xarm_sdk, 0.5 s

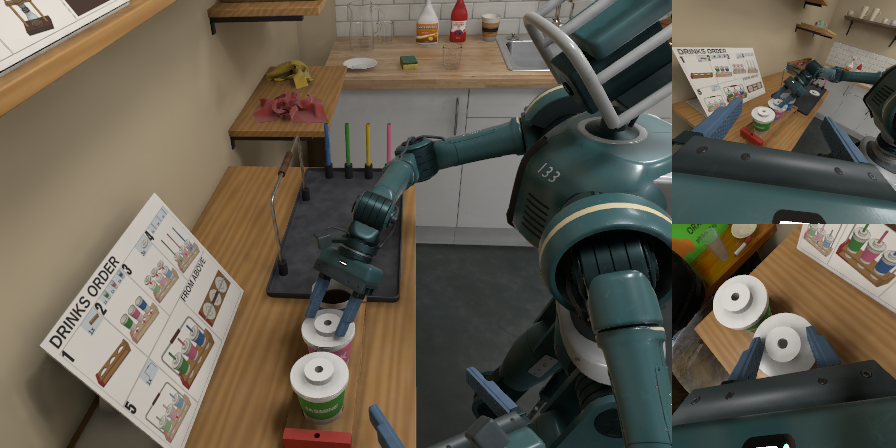R 466 193 144, 32 56 -76, 86 -50 0, 61. L 278 477 329, 55 -82 -16, -83 -56 0, 110. Base. Camera 274 867 827, 20 -80 -57, -98 -20 -5
right.set_servo_cartesian([466.3, 193.2, 143.8, -179.9, -40.3, 59.8])
right.set_gripper_position(469)
left.set_servo_cartesian([278.3, 476.7, 329.1, 178.6, -80.9, -54.5])
left.set_gripper_position(850)
base.move(0.0, 0.0, 0.0)

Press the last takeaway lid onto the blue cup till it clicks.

right.set_servo_cartesian([464.7, 195.0, 146.9, -180.0, -40.0, 59.9])
right.set_gripper_position(492)
left.set_servo_cartesian([278.8, 476.9, 329.4, 178.5, -80.9, -54.4])
base.move(-0.1, -0.2, 0.0)
